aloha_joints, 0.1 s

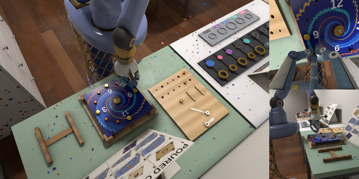R joints -33 38 -56 136 60 37 61, 362 -87 78, 0 1 -100, -67 -74 -1, 7, tips 0 -11 146, 10 6 146, -10 6 146. Torso joints 586. Base. Camera 721 -294 715, -41 29 -86, 55 83 1
[-0.576, 0.663, -0.983, 2.378, 1.055, 0.641, 1.064, 0.05, 0.000, -0.011, 0.146, 0.010, 0.006, 0.146, -0.010, 0.006, 0.146, 0.586, 0.000, 0.000, 0.000]

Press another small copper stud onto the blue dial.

[-0.577, 0.666, -0.985, 2.379, 1.053, 0.639, 1.065, 0.00, 0.000, -0.007, 0.144, 0.005, 0.003, 0.143, -0.004, 0.002, 0.143, 0.586, 0.000, 0.000, 0.000]
